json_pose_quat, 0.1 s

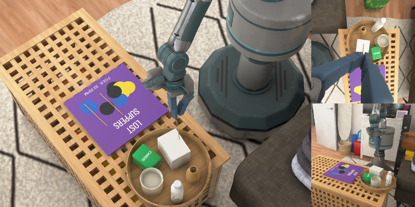R 344 537 765, -7 25 -97, 90 44 5, 1. Camera 302 1297 2167, 7 -49 -87, -100 -9 -3
{"arm": {"position": [0.344, 0.537, 0.765], "rotation": [0.097, -0.523, -0.842, -0.090], "gripper": 0.001}}

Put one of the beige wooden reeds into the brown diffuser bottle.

{"arm": {"position": [0.318, 0.579, 0.777], "rotation": [0.051, -0.506, -0.860, -0.051], "gripper": 0.000}}
